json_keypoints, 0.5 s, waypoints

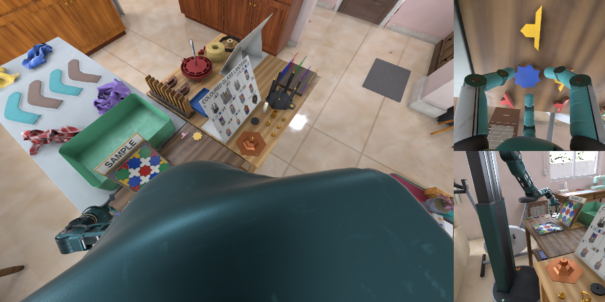R 295 458 39, 0 0 -100, -99 -16 0, 60, tips 0 -38 152, 33 19 153, -33 19 153. Base. Camera 84 -23 820, 37 -16 -91, -40 -92 0
{"arm": {"points": [294.9, 457.5, 159.5, 334.2, 463.8, 39.4, 255.2, 451.2, 39.5], "thumb": [0.0, -38.2, 152.4], "index": [33.2, 19.2, 152.7], "middle": [-33.2, 19.2, 152.5]}, "base": [0.0, 0.0, 0.000]}

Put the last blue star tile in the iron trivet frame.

{"arm": {"points": [295.1, 458.5, 147.0, 333.9, 465.1, 27.0, 255.9, 451.9, 27.1], "thumb": [0.0, -38.3, 152.4], "index": [32.2, 18.2, 152.7], "middle": [-32.2, 19.2, 152.5]}}
